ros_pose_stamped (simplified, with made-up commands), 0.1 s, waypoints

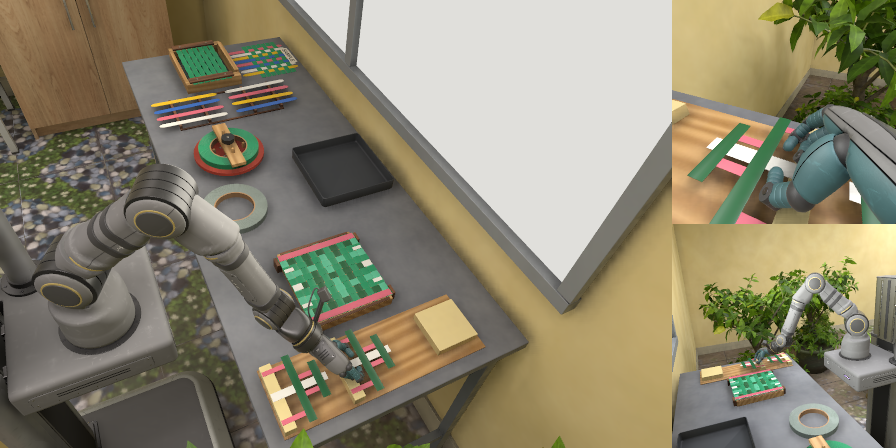R 496 -259 24, 67 0 -74, 0 -100 0, 12, tips 14 22 90, 14 57 91, 5 36 62. Base. Camera 192 -639 945, 34 59 -73, 90 -44 7
pose: {position: {x: 0.4958, y: -0.2593, z: 0.0238}, orientation: {x: -0.934, y: -0.001, z: -0.357, w: 0.000}}
gripper: {position: 0.0122}
thumb: {thumb_x: 0.0142, thumb_y: 0.0220, thumb_z: 0.0905}
index: {index_x: 0.0143, index_y: 0.0571, index_z: 0.0912}
middle: {middle_x: 0.0051, middle_y: 0.0365, middle_z: 0.0623}
base: {forward: 0.0000, left: 0.0000, turn_left: 0.000}

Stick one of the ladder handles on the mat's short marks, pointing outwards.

pose: {position: {x: 0.4956, y: -0.2592, z: 0.0192}, orientation: {x: -0.934, y: -0.001, z: -0.357, w: 0.000}}
gripper: {position: 0.0116}
thumb: {thumb_x: 0.0141, thumb_y: 0.0225, thumb_z: 0.0904}
index: {index_x: 0.0141, index_y: 0.0567, index_z: 0.0912}
middle: {middle_x: 0.0051, middle_y: 0.0364, middle_z: 0.0629}
base: {forward: -0.0001, left: 0.0000, turn_left: 0.000}
